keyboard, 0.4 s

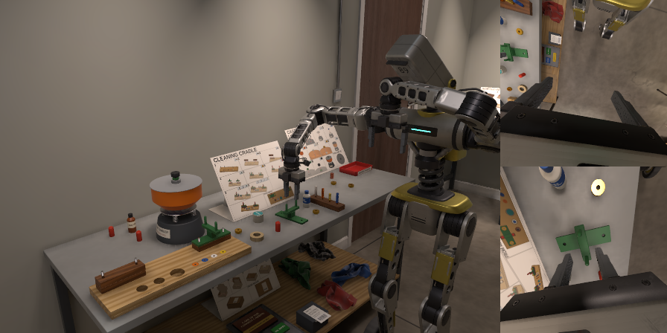R 161 664 1608, 0 100 0, 73 0 -68, 43. L 467 380 1347, 0 100 0, 66 0 -75, 110. Base. Camera 773, -1 31 95, 100 3 0

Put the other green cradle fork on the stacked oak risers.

R> a1 f5
